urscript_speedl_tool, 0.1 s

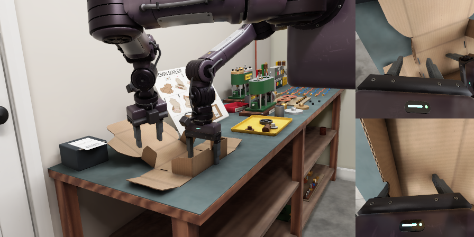R 60 384 1001, -2 100 2, -81 -3 59, 88. L -105 294 945, -4 97 25, 86 -10 50, 59. Base. Camera 397, -1 24 97, 100 6 0

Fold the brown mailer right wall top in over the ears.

speedl(in_tool([0.000, 0.000, 0.000, 0.00, 0.00, 0.00]), a=5) # right
rq_move(53) # right
speedl(in_tool([0.006, -0.003, -0.007, 0.03, -0.17, 0.70]), a=5) # left
rq_move(60) # left
set_base([0.000, 0.000, 0.00])
